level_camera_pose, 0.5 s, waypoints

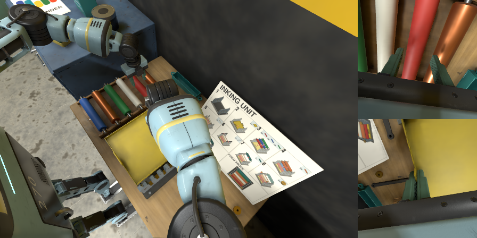R -26 557 238, 0 100 -1, -76 -1 -64, 3. L -175 673 548, 0 100 0, 76 0 65, 54. Base. Camera 744, 4 89 45, 100 -4 0
R494639310500600499424499436003 L456668387500600500576500565054 B500500500

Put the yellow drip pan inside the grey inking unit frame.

R493663311499600499424499435000
